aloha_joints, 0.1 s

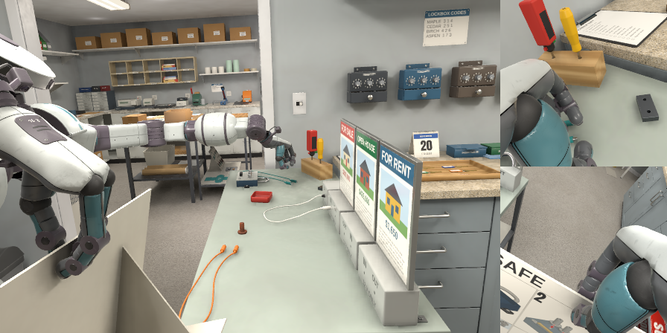R joints 1 85 64 128 87 -99 42, 490 -472 330, -13 1 -99, 98 -17 -13, 0, tips 23 44 152, 29 61 154, 7 62 153. L joints 100 70 -68 78 51 -61 77, 848 699 103, 28 -12 -95, -54 -84 -5, 12, tips 24 -35 134, 26 -81 135, 9 -54 93. Torso joints 401. Base. Camera 707 -830 517, -2 97 -25, 100 1 -5
[1.746, 1.227, -1.195, 1.357, 0.885, -1.069, 1.349, 0.10, 0.024, -0.035, 0.134, 0.026, -0.081, 0.135, 0.009, -0.054, 0.093, 0.023, 1.487, 1.110, 2.235, 1.519, -1.728, 0.730, 0.00, 0.023, 0.044, 0.152, 0.029, 0.061, 0.154, 0.007, 0.062, 0.153, 0.401, 0.000, 0.000, 0.000]

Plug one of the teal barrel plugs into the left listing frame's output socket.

[1.677, 1.274, -1.188, 1.297, 0.929, -0.866, 1.203, 0.10, 0.024, -0.035, 0.133, 0.026, -0.082, 0.135, 0.009, -0.054, 0.093, 0.023, 1.490, 1.111, 2.234, 1.520, -1.730, 0.730, 0.00, 0.028, 0.075, 0.138, 0.029, 0.041, 0.143, 0.007, 0.053, 0.148, 0.401, 0.000, 0.000, 0.000]
